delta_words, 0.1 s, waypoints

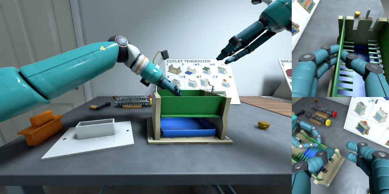R 242 -46 316, -42 65 63, 84 1 55, 22, tips 0 -20 146, 12 19 147, -12 19 146. L 111 74 337, 80 58 12, 10 7 -99, 0, tips 0 6 144, 12 -7 146, -12 -7 146. Base. Head -4 15. Camera 186, 0 25 97, 100 0 0

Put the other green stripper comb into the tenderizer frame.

R down 1 ccw 1 open 1t500499500i500500499m500499500 L down 1 tipaway 0t500503500i500498500m500498500
